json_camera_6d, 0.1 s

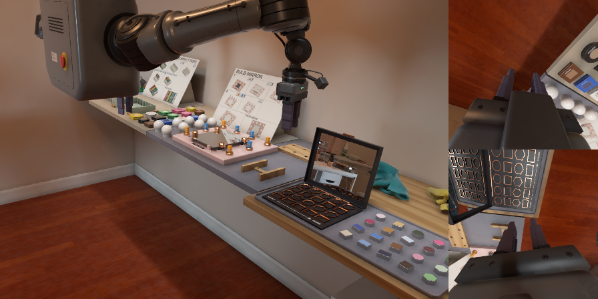R 188 -73 1135, -4 94 34, -57 25 -79, 30. L -431 -170 1725, -5 94 33, 50 -26 83, 38. Base. Camera 543, 5 -94 -33
{"right": {"position": [0.188, -0.073, 1.135], "rotation": [0.824, 0.225, -0.521, -0.565, 0.253, -0.785], "gripper": 0.030}, "left": {"position": [-0.431, -0.170, 1.725], "rotation": [-0.865, -0.206, 0.458, 0.500, -0.263, 0.825], "gripper": 0.038}, "base": [0.000, 0.000, 0.000]}

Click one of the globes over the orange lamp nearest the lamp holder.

{"right": {"position": [0.188, -0.073, 1.135], "rotation": [0.824, 0.223, -0.520, -0.564, 0.252, -0.786], "gripper": 0.030}, "left": {"position": [-0.432, -0.170, 1.725], "rotation": [-0.865, -0.205, 0.458, 0.500, -0.265, 0.825], "gripper": 0.038}, "base": [0.000, 0.001, -0.106]}
